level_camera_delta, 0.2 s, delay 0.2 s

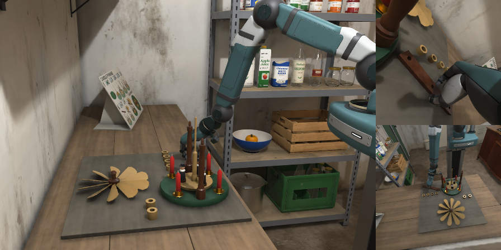R 20 493 1195, 4 97 26, -97 -3 26, 15, tips 15 25 124, 15 65 126, 6 43 74. Camera 521, 1 29 96, 100 -2 0

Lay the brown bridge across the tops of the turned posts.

R500500500500500500485t501504499i501493498m500500497
